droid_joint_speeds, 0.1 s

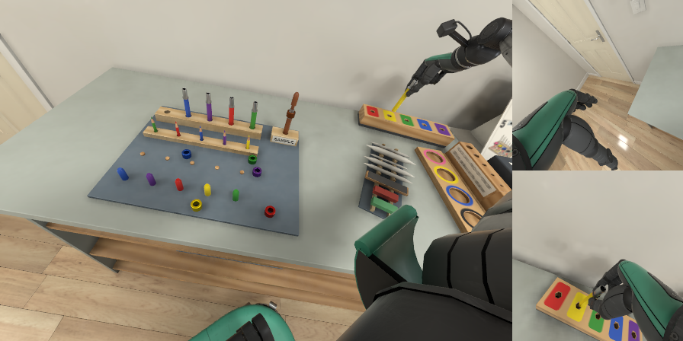R joints 120 93 -94 50 85 -60 6, 406 -813 945, 13 7 -99, 67 -74 3, 2, tips 16 35 124, 16 58 126, 6 45 63, -10 43 56, -22 42 51. L joints 146 48 -76 81 83 -115 45, 484 287 1290, 0 0 -100, -95 -30 0, 96, tips 15 12 123, 21 -106 124, 4 -106 125, -13 -107 122, -28 -104 102. Torso joints 171. Base. Head -32 39. Camera 165 -46 1209, 50 -42 -76, -52 -84 12

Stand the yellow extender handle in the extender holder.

[-0.01, 0.12, -0.01, 0.19, -0.04, 0.10, 0.08, 1.00, 0.000, 0.000, 0.000, 0.000, 0.000, 0.000, 0.000, 0.000, 0.000, 0.000, 0.000, 0.000, 0.000, 0.000, 0.000, 0.00, 0.01, 0.00, 0.01, 0.00, 0.00, 0.00, 0.00, 0.000, 0.000, 0.000, 0.000, 0.000, 0.000, 0.000, 0.000, 0.000, 0.000, 0.000, 0.000, 0.000, 0.000, 0.000, 0.000, 0.000, 0.000, 0.00, 0.00, 0.00]
